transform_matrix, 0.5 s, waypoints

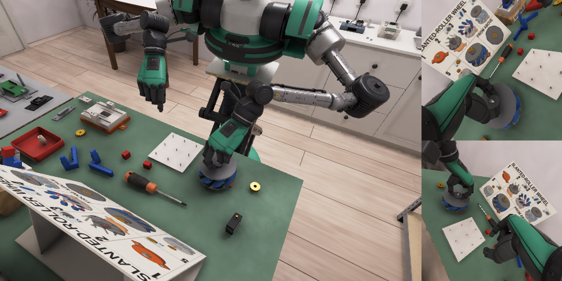R 455 -101 987, 1 1 -100, 91 42 1, 16, tips 15 25 125, 15 68 126, 6 44 74, -10 41 66, -21 39 59. L 512 115 900, 0 0 -100, -90 44 0, 29, tips 14 -24 125, 24 -67 126, 7 -69 125, -11 -43 56, -22 -42 51. Base. Camera 935 265 1408, -66 -28 -69, -42 91 4
right matrix: -0.424 0.906 0.009 0.455 0.906 0.424 0.010 -0.101 0.005 0.012 -1.000 0.987; gripper: 0.016; thumb: 0.015 0.025 0.125; index: 0.015 0.068 0.126; middle: 0.006 0.044 0.074; ring: -0.010 0.041 0.066; little: -0.021 0.039 0.059
left matrix: -0.437 -0.900 0.002 0.512 -0.900 0.437 0.000 0.115 -0.001 -0.002 -1.000 0.900; gripper: 0.029; thumb: 0.014 -0.024 0.125; index: 0.024 -0.067 0.126; middle: 0.007 -0.069 0.125; ring: -0.011 -0.043 0.056; little: -0.022 -0.042 0.051
base: 0.000 0.000 0.000

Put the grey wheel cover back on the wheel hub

right matrix: -0.424 0.906 0.009 0.455 0.906 0.424 0.010 -0.101 0.005 0.013 -1.000 0.987; middle: 0.006 0.043 0.074; ring: -0.010 0.041 0.065
left matrix: -0.437 -0.899 0.003 0.512 -0.899 0.437 0.000 0.114 -0.001 -0.003 -1.000 0.904; gripper: 0.047; thumb: 0.015 -0.016 0.125; index: 0.024 -0.077 0.126; middle: 0.007 -0.079 0.125; ring: -0.011 -0.042 0.059; little: -0.022 -0.041 0.054
